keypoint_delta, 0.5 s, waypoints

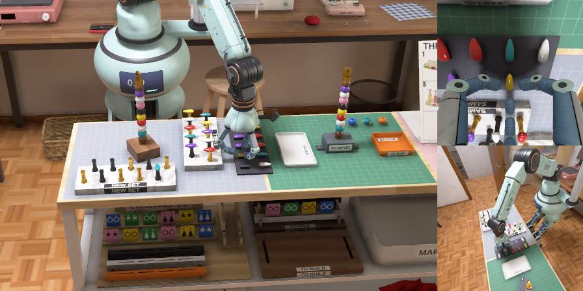R 71 940 1426, -1 100 0, -41 0 -91, 33, tips 0 -24 133, 21 12 133, -21 12 133. Base. Camera 965, 1 54 84, 100 -1 0

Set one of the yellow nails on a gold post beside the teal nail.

R500511500495499489504500511t500506500i494497500m506497500 B500500500
